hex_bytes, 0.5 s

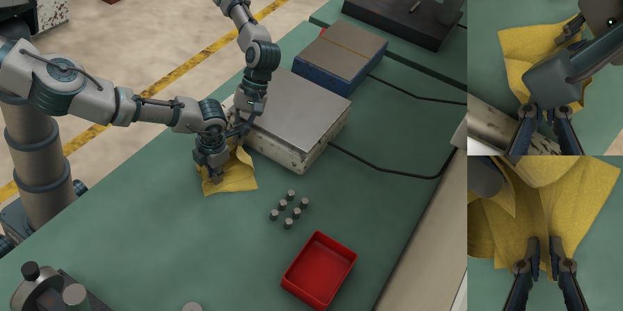R 56 919 805, 14 98 11, 60 0 -80, 11. L 106 847 872, -16 93 -34, -99 -17 2, 3. Base. Camera 941, 8 72 69, 99 -11 0

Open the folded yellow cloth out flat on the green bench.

7FC8048067FD8177F9F53800800800800800800FFF800800800
